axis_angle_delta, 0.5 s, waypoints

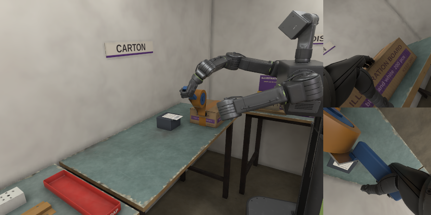R 629 88 256, 94 -18 -28, -18 45 -87, 0, tips 35 19 105, 16 30 68, 5 32 68, -7 23 65, -16 24 64. L 393 -170 74, 41 -33 -85, -63 56 -53, 81, tips 13 21 98, 18 -100 98, 4 -102 99, -10 -100 96, -24 -97 78. Base. Camera 330 1162 531, 34 -89 -30, -94 -34 -4

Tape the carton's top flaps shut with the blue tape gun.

right position: -0.1 -0.3 -1.8; rotation: -0.91 0.38 0.15 2.8; thumb: -0.8 0.6 0.1; index: 0.0 -0.2 -0.8; middle: 0.0 -0.1 -1.0; ring: 0.0 0.0 -0.8; little: 0.3 0.0 -0.7
left position: 0.0 0.1 -0.8; rotation: 0.65 0.75 0.08 2.0; thumb: 0.0 0.0 0.0; index: 0.0 1.4 0.5; middle: 0.0 1.7 0.4; ring: -0.1 0.0 0.0; little: 0.0 0.0 0.0
base: 0.0 0.0 0.0
